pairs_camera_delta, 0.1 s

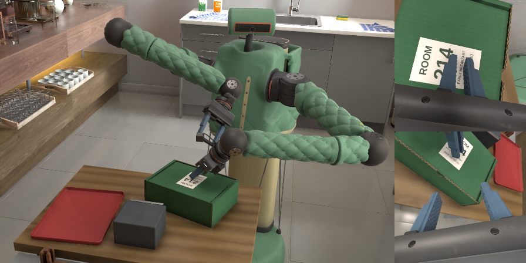R 40 16 1669, -42 84 -34, -75 -53 -40, 60. L -8 146 1577, -59 55 60, 51 -33 80, 12. Base. Camera 884, 3 -91 -41

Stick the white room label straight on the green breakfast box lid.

R: position x=+0 y=+0 z=+0 rotation rx=+0.0 ry=-0.1 rz=+0.1 | L: position x=+1 y=-1 z=-1 rotation rx=+0.1 ry=+0.2 rz=-0.4 grip=-1 | base forward=+0 left=+0 turn_left=+0.0
